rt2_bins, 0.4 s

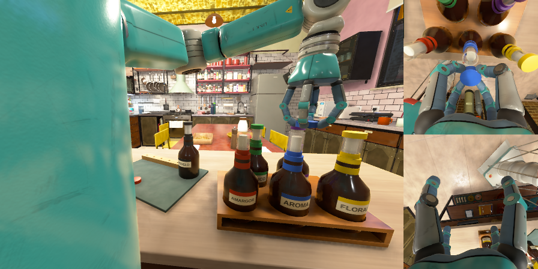R 306 -297 304, 0 0 -100, 0 100 0, 126, tips 0 -73 123, 72 0 123, 0 72 123, -72 0 123. L 464 210 262, 0 -1 -100, 98 21 0, 30, tips 0 21 121, 21 0 121, 0 -23 121, -22 0 121. Base. Head 59 12. Camera 125 80 295, 51 84 -20, 86 -52 0

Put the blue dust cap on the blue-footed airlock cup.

0 128 128 128 128 128 128 0 128 128 128 128 128 128 128 128 128 128 128 128 128 128 127 128 128 128 224 128 128 128 128 128 128 128 128 127 128 128 127 128 128 128 128 128
